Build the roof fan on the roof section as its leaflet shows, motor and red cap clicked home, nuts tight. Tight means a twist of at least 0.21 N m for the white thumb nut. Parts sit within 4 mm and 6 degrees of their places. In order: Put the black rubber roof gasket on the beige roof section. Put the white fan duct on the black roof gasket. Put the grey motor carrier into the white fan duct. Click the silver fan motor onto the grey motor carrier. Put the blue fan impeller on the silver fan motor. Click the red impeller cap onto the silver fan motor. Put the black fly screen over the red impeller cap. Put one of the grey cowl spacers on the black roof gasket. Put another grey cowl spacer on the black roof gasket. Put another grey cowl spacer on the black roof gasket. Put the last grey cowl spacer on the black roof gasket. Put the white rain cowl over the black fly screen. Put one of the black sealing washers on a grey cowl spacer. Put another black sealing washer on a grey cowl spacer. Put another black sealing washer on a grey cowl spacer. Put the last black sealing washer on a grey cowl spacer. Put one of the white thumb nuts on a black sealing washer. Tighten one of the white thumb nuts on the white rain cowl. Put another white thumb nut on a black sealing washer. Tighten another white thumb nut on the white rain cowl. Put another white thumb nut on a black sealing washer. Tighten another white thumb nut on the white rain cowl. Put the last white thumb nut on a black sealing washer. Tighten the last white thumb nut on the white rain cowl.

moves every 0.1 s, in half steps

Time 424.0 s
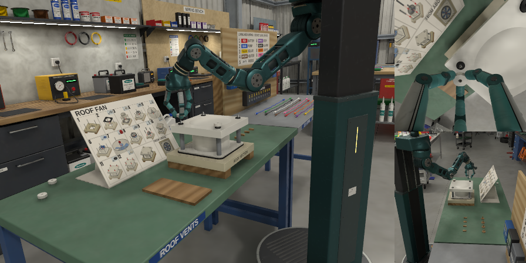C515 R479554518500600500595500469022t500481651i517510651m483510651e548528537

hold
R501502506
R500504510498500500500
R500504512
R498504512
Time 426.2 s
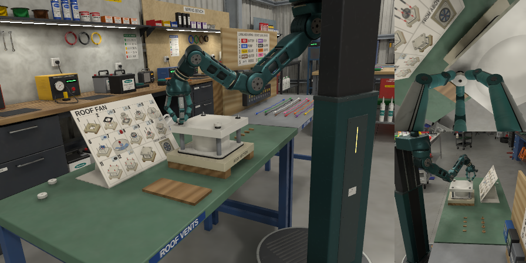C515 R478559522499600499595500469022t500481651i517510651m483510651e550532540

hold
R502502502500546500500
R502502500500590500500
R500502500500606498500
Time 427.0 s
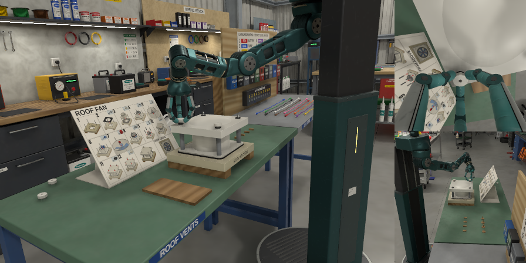C515 R478559522498600500510500401022t500481651i517510651m483510651e541512533

R500500502500538500500t500501500i499500500m501500500
R500502502498508498500t500499500i501500500m499500500
R500502502498486498500t500499500i501500500m499501500
R498504502500460498500t500498499i501501499m499501499
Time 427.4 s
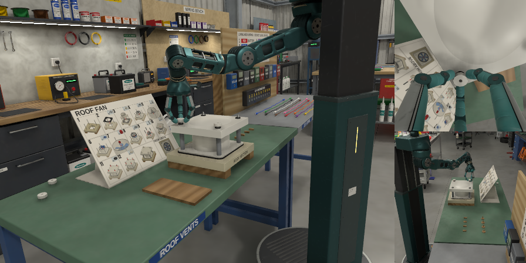C515 R478559522499600500504500400027t500479651i519511652m481511652e539507532

R498504500500430498500t500498500i502501500m499501500
R500502500500410500500t500497500m498501500
R500500502500402500500
R502500502500398500500t500499500i501501500m498501500
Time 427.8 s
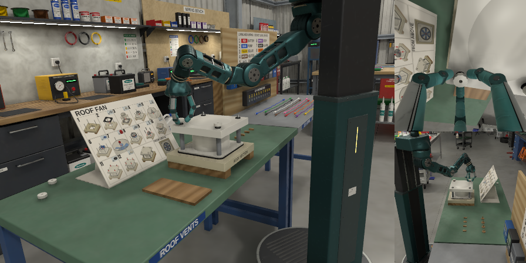C515 R478560522501600500562499421031t500476651i520512652m479512652e545522535

R502498502500398502500t500499500i502501500m498501500
R500500502500398502500t500498501
R500500500500398500500i502501501
R500500500500412500500t500502501i498499501m503498501
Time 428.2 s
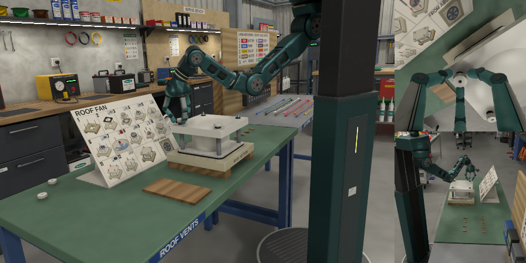C515 R478560522500600500600500496035t500474652i522513652m477513652e550532542

R500500502500448502500t500504501i493496501m507496501
R500500502498498500500t500504500i496498500m504498500
R502500500498554498500t500505500i495497500m501500500
R500500500500594500500t500503499i496498498m506497498
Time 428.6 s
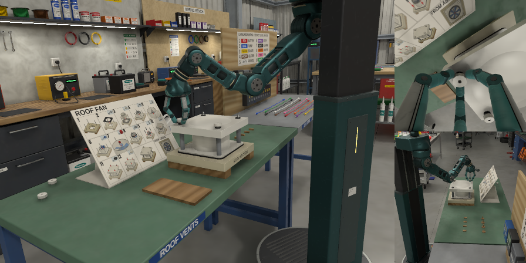C515 R478560522501600499598499482027t500478653i518510653m480512653e550533542

R498500500502608500500t500514494i483490491m519489490
R500500500502610500500t500523487i471483480m531482479
R500500500502612500500t500525485i468482476m533481476
R498498500500604500500t500524486i469482477m532482477
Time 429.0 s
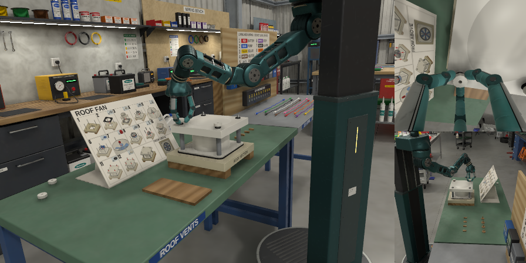C515 R478560522500600499553499415022t500481651i516509652m482510652e546523535

R498498500500590500500t500524486i469482476m533481476
R498498500500580500500t500525485i467481475
R498498502502564500500t500514493i480489489m520489489
R498498502502536500500t500501499i498499499m502499499
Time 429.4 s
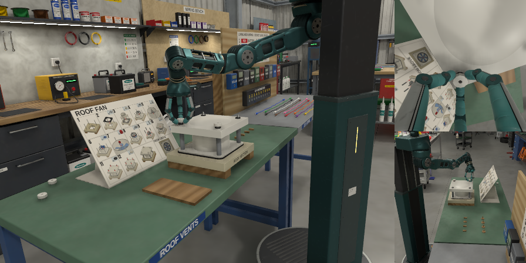C515 R478560522500600500502500400023t500480651i517510652m482510652e539506532

R498498502500502500500t500499500i501500500m499500500
R498498502498462500500t500499500i501501500m499501500
R500498502498436500500t500499500i501500500m499501500
R500500500500424500500t500498500i501500500m498501500
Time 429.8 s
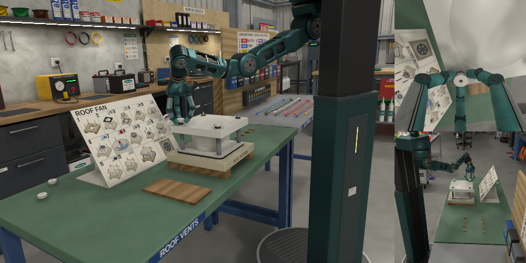C515 R478560522500600500533500406029t500478652i520512653m480512653e541513533

R500502500500408500500t500495500i504502499m496502500
R502502500500396500500i504503499m496502499
R502500502500390500500m497502500
R502500502500390500500i502501500
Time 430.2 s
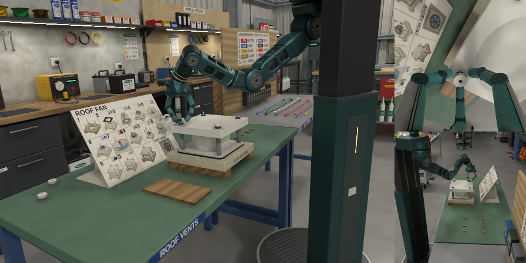C515 R478560522501600500590499457037t500474652i524514652m477514652e548528538

R500500502498390500500t500499501
R500500500498406502500t500503500i497498500m503498500
R500500500500446502500t500509500i492495500m508495500
R500500502500498500500t500504499i494497499m506496498
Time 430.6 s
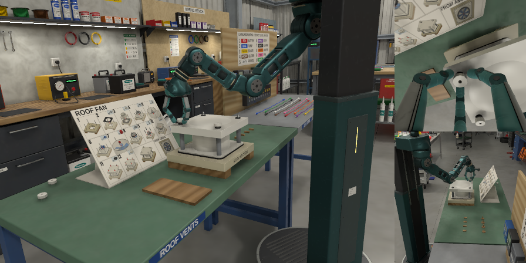C515 R478560522500600500600500509028t500478652i520511652m480512653e550534544

R500500500498556498500t500500501i500500501m501500500
R502500500500594500500t500499501i498499501
R500500500502608500500t500499500i497498500
R500500500500610500500i495497500
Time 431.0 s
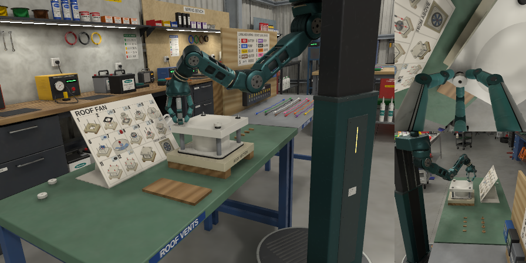C515 R478560522501600499583499444028t500477653i518510653m479512652e549529538

R498500500500610500500t500512495i486492493m514492494
R498498498502604500500t500523489i475485483m527484484
R498498500502592500500t500528485i467481473m535480475
R498498498500580500500i467481474
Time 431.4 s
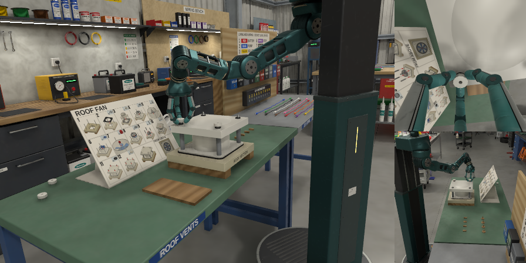C515 R479560522500600500523500403023t500481651i516509652m481511652e542515533

R498498500500564500500t500515493i480489488m520488489
R496496499500536500500t500501500i499499500m502499500
R496498499500502500500t500499500i501501501m499501500
R496498499498462500500t500498500i501501500m498501500
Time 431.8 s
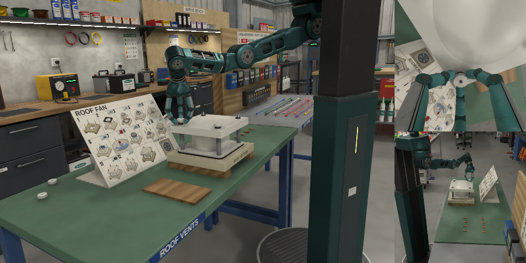C515 R478560522499600500507500400027t500479652i519511653m480511652e539505532

R498500500498436498500t500498499i501500499m498501499
R500500500500424498500t500498499i501501499m497502500
R502500500500408500500t500496500i502501499
R502502500500396502500t500497500
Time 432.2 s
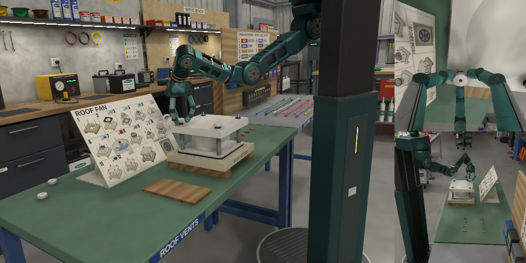C515 R478560521501600500565499424033t500476651i521512652m478513652e545521535

R502502502500392502500t500499500i502501500
R502500502500390500500t500499500i503502500
R500500502500390500500t500498501i502501500
R500500502500406500500t500502501i496498500m503498500
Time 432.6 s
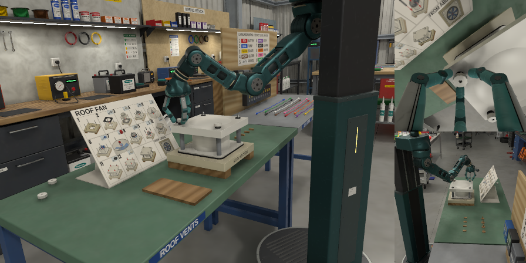C515 R478560522500600500599500487036t500474651i523513652m477513652e550532541

R500500502500446500500t500508501m504498500
R500500502498498500500t500504500i496498500
R502500500498554500500t500505500i496498500m504498500
R502500500500594500500t500499500i496498500m499500500
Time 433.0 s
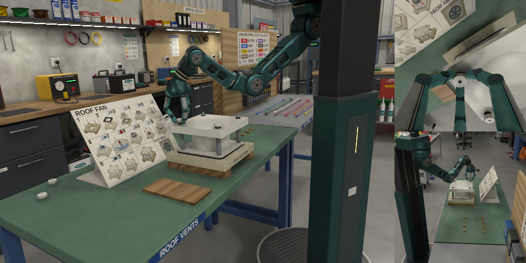C515 R478560522501600499600499492028t500478653i519511652m480512653e550533542

R500500500502608500500t500503499i497498499m504498499
R500500498502610500500t500514493i484491491m517490491
R500500498500610500500t500524487i473485481m529483481
R498498500500604500500t500528484i468482475m534480475
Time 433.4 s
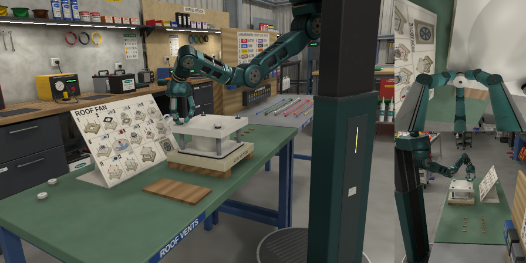C515 R478560522500600499554499416023t500481651i517510651m482511652e546523535

R498496500502592500500i469482476m532481476
R498496500502582500500t500526485
R498496500500564500500t500515493i481489489m519489489
R498496500500536500500t500501499i498499499m502499499
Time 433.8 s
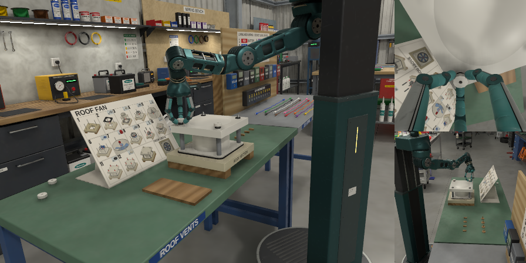C515 R478560522499600500505500400023t500481651i517510651m482510651e539507532

R498496500498500500500t500499500i501500500m499500500
R498498500498462498500t500499500i501501500m499501500
R498498502500438498500t500499500i501500500m498501500
R500500500500424500500t500498500i501501500m498501500
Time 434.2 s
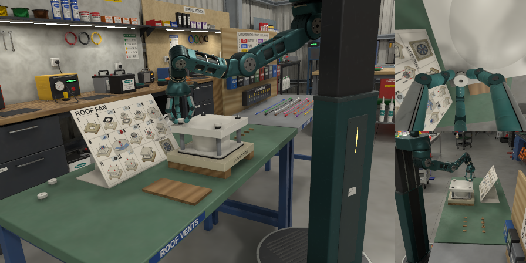C515 R478560522500600500533500406029t500478652i520512652m480512652e541513533

R502500500500408500500t500496499i502501499m497502500
R502500500500396500500m498501500
R502500502500390500500t500498500
R502502502500390500500t500498501i502501501
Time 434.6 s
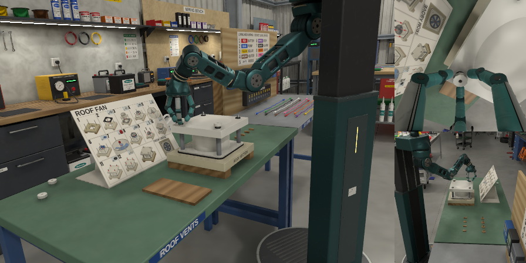C515 R478560522501600500590500457034t500475651i522512651m478513652e548528538

R500502502498392500500m499501500
R500500502498408502500t500498501i502501501
R500498502500450502500
R500500500500486500500
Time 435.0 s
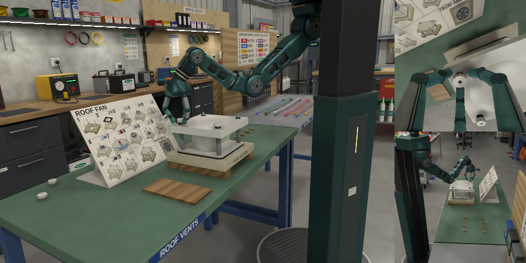C515 R478560522500600500600500509037t500473652i523513652m477513652e550534544

hold
hold
R502500502500496500500t500505500i496498500m503498501
R502500502500500500500m508496501
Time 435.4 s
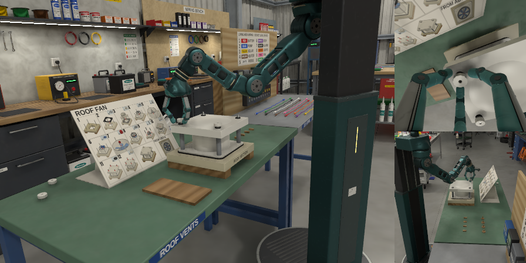C515 R478560522500600500599500510034t500475653i522513653m478513652e550534544

R500500500500542500500t500505500i496497500
R500500500500586498500t500505500i496497500
R500500500500606500500t500501500i496497500m500500499
R498500500502610500500t500502499i499500499m504498498
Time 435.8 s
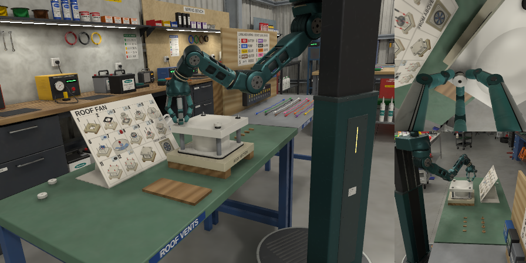C515 R478560522500600499586499449027t500478653i518510653m480511654e549530539

R498500500502610500500t500511495i488493493m517490491
R500500500500606500500t500520490i477487485m528484483
R500498500500596500500t500527485i468482477m535480474
R498498500502582500500t500527485i468482477m535480474
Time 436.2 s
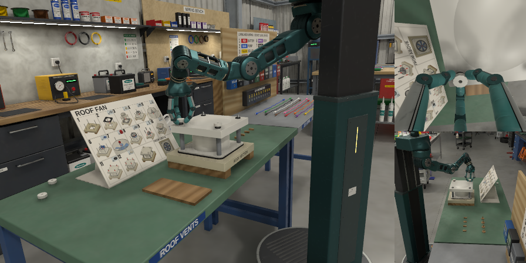C515 R478560522500600500527500404023t500480652i517510651m483510652e543516534

R500496502500570500500t500519491i477487486m526485484
R500496502500544500500t500505498i493496497m508496497
R500498502500514500500t500499500i501500500m499500500
R500498502500474500500t500498500i501501500m499501500
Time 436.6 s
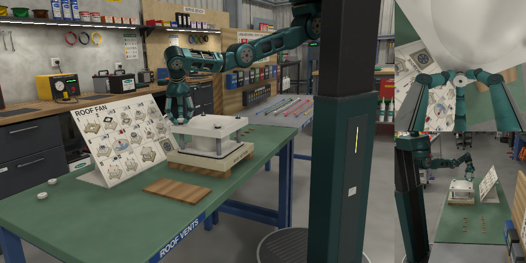C515 R478560522500600500504500400026t500479652i519511652m481511653e538504532

R500498502500442500500t500498500i501501500m498501500
R500500500500428500500t500497500i501501500m498501500
R500502500500412500500t500496500i503502499m495503499
R502502500500398500500t500496500i504503500
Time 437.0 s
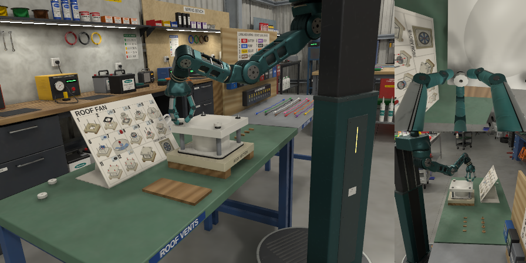C515 R478560522500600500560500420033t500475652i521512652m478513653e544520534

R502500500500392500500
R502500502500390500500i502501501m499501500
R500500502500392500500t500499500
R500500502498398500500t500502500i498499500m502499500
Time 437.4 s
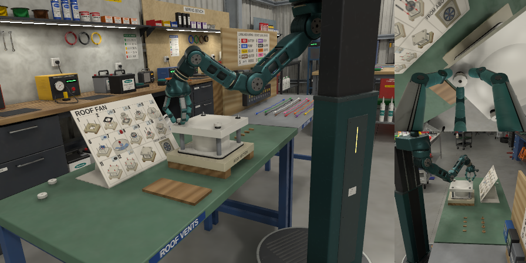C515 R478560522501600501599500490038t500473652i524514653m476514652e550532541

R500500502498432502500t500506500i493496500m507496500
R500500502500478502500t500503500i498499500m502499500
R502500500500538500500t500507497i490494496m510494496
R502500498498588498500t500516492i479488488m521488488
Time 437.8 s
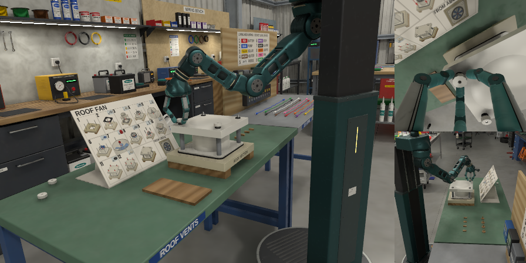C515 R478560522500600500600500498029t500478652i519511652m479512652e550534543

R500500498500608498500t500525487i469482479m532482478
R498498500502610500500t500526486i471483479m532482477
R498498498502610500500i472484480
R496498497502608500500
